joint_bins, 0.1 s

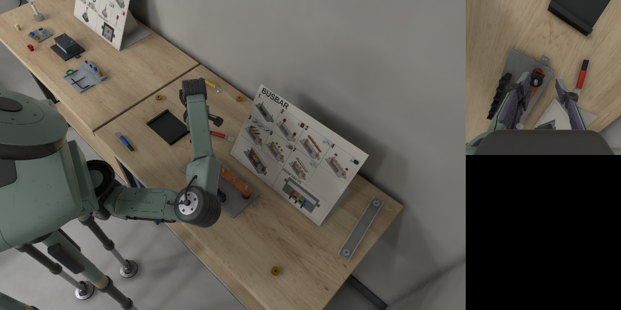R joints 50 112 -68 118 -61 98 117, 593 98 101, 1 0 -100, 68 73 0, 46. Torso joints 578. Base. Camera 368 -636 1086, 25 52 -82, 90 -43 0

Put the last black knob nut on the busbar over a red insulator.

112 128 124 117 126 129 114 97 128 128 128 128
